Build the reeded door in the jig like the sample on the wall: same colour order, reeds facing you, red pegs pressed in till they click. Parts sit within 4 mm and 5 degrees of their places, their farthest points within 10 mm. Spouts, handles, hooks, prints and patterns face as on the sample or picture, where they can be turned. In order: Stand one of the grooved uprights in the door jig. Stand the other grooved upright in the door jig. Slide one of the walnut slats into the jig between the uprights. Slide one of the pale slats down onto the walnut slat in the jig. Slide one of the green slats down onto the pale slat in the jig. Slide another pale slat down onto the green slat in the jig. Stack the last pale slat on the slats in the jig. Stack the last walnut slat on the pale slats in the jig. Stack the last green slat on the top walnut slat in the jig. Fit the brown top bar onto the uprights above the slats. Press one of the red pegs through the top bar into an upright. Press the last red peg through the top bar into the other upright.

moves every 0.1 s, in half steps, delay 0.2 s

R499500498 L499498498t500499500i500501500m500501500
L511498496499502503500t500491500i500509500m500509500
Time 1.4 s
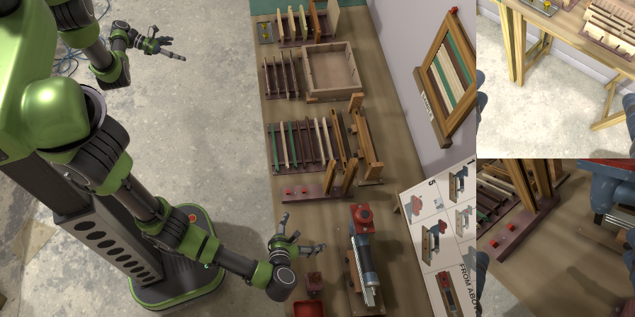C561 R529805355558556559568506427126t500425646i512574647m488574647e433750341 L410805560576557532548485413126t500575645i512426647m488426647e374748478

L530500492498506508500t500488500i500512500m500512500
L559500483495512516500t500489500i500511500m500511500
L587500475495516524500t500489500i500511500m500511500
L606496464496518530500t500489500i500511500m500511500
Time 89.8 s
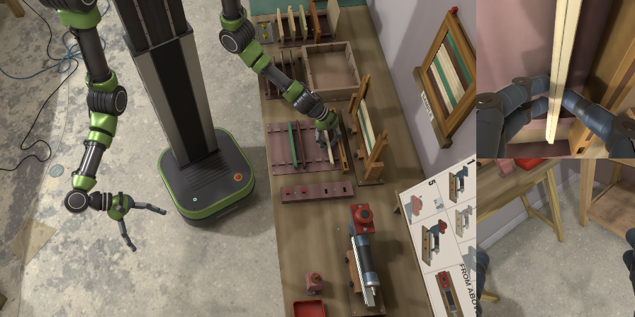C561 R403805360568556452440506421126t500425646i512574647m488574647e374750453 L566846460516593467599486507006t500512644i512488646m488488646e480751521

L504418500499500503500
L521400500500502504500
L539388497499502507500
L553384496499502510500
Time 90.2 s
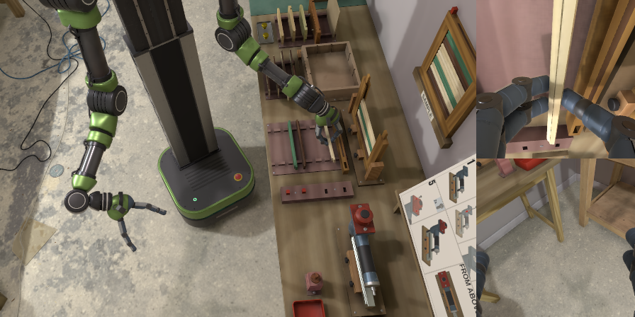C561 R403805360568556452440506421126t500425646i512574647m488574647e374750453 L566836460515593467599486507006t500512644i512488646m488489646e476752523

L562384496500502512500
L566382495500502512500
L566382495500502512500
L564380496500500512500
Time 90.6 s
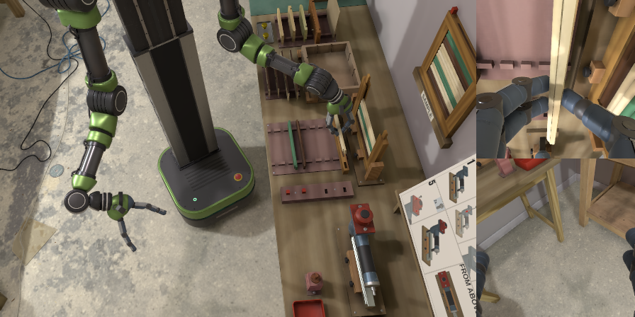C561 R402805360568556452440506421126t500425646i512574647m488574647e374750453 L574817459510594466599491506006t500512644i512488646m488489646e478752522

L560380497500500512500
L555378497500500512500
L550376495499502510500
L548376496499502510500
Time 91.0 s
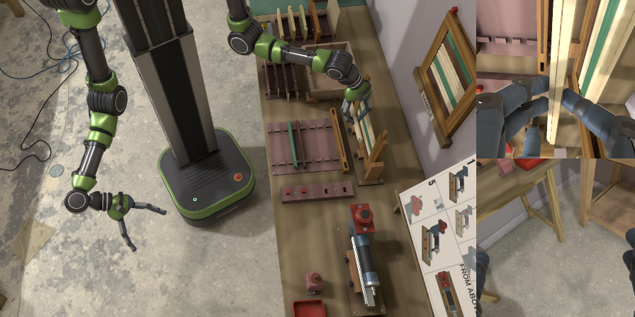C561 R403805360568556452440506421126t500425646i512574647m488574647e374750453 L585798459504594466600498506006t500512644i512488646m488489646e487751517

L545386495500502509500
L547408499500500509500t500483492m500517492
L546438500
L542470502
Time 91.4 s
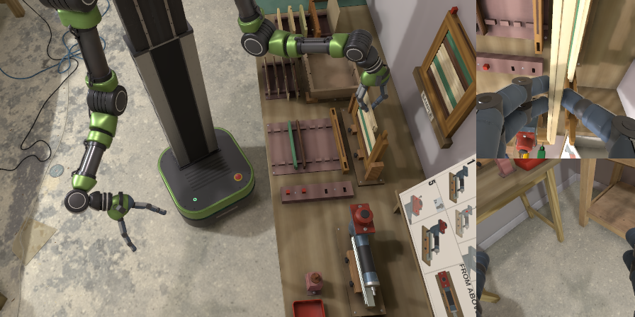C561 R403805360568556452440506421126t500425646i512574647m488574647e374750453 L593779458498594465600503505006t500512644i512488646m488489646e499748513

L530492501
L517500502
hold
hold
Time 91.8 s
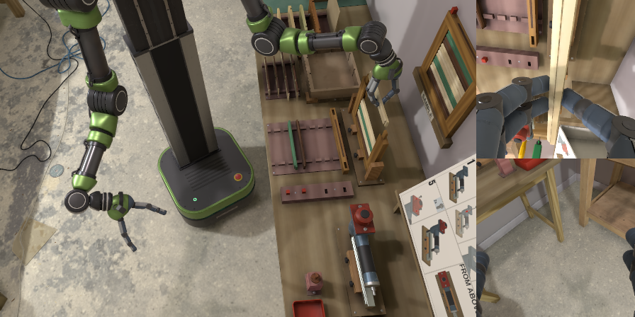C561 R403805360568556452440506421126t500425646i512574647m488574647e374750453 L599773458496594465600505505006t500512644i512488646m488489646e507745510

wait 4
L497500502
hold
hold
hold
L497500502501500497500i500517492
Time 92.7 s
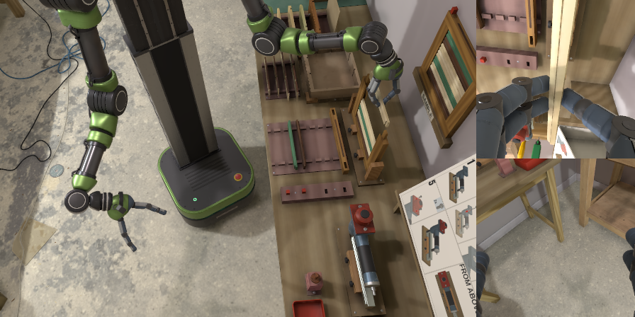C561 R403805360568556452440506421126t500425646i512574647m488574647e374750453 L600774458497594465600505505006t500512644i512488646m488489646e508744510

L496504500502502495500
L496510500
L497516502
L499522503
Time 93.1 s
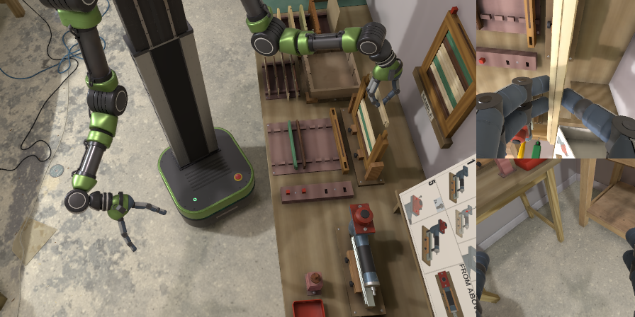C561 R403805360568556452440506421126t500425646i512574647m488574647e374750453 L599774457498594466600504504006t500512644i512488646m488489646e507745510

L499526503
L499534503
L499538503
L497540502
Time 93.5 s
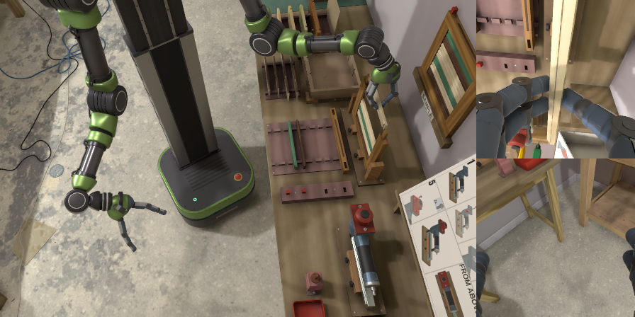C561 R403805360568556452440506421126t500425646i512574647m488574647e374750453 L599778458499594466600503504006t500512644i512488646m488489646e506745510

L498538501
L498558501
L498582501
L497604504
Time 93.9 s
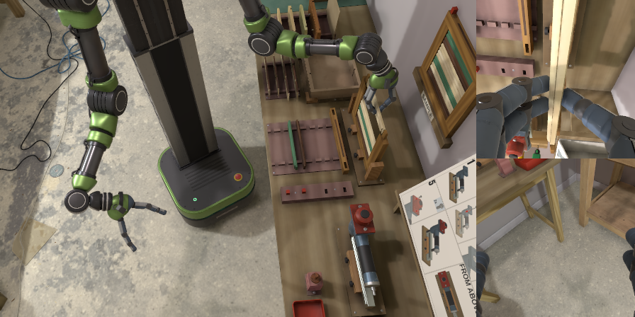C561 R403805360568556452440506421126t500425646i512574647m488574647e374750453 L599785457499594466600503504006t500512644i512488646m488489646e505746511

L499606503
L499582503
L498552501t500484493
L498522501
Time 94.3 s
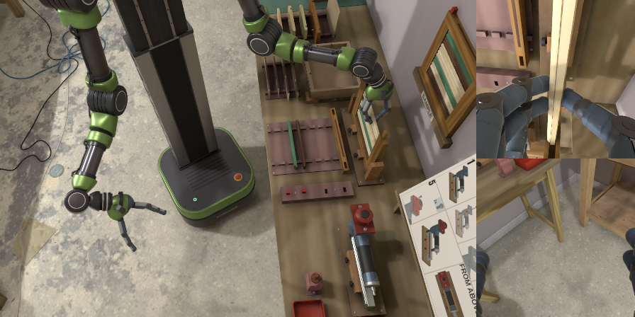C561 R403805360568556452440506421126t500425646i512574647m488574647e374750453 L599801458498594466600503504006t500512644i512488646m488489646e504746511

hold
hold
hold
Lt500492497i500509496m500509496
Lt500499500i500501500m500501500
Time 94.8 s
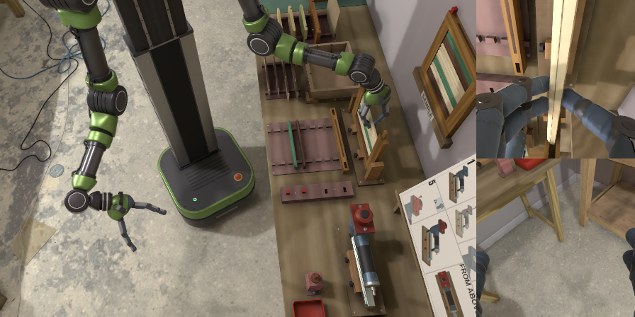C561 R403805360568556452440506421126t500425646i512574647m488574647e374750453 L599806457499594466600503504006t500512644i512489646m488489646e504746511

Lt500501500i500499500m500498500
Lt500502500i500497500m500497500
Lt500503500
Lm500498500
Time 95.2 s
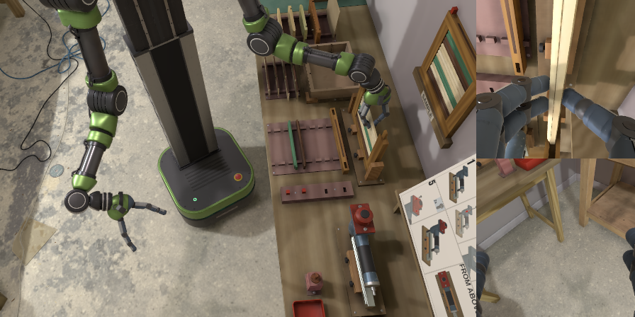C561 R403805360568556452440506421126t500425646i512574647m488574647e374750453 L599806457499594466600503504009t500513645i512487647m488487647e504746511

Li500498500m500498500
Li500498500m500498500
L499492503t500501500
L499480503m500499500
L497464502500496500500t500502501
